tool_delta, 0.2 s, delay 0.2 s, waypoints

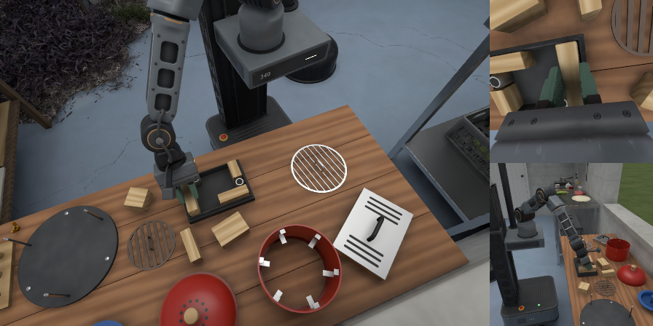R -184 615 254, 17 90 -40, -93 1 -36, 26. Base. Camera 1434, -5 87 48, 100 6 0

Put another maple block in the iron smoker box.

R495500511500500500490 B500500500
